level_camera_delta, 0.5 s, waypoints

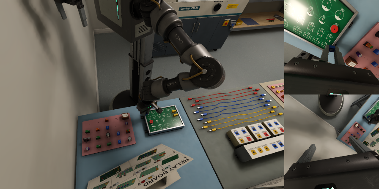R -285 300 625, 0 100 0, 88 0 -47, 110. L 59 746 415, 0 100 0, -84 0 -55, 18. Camera 813, 4 80 60, 100 -5 0

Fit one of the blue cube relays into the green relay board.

R500500500500500500500 L592500509500390500495
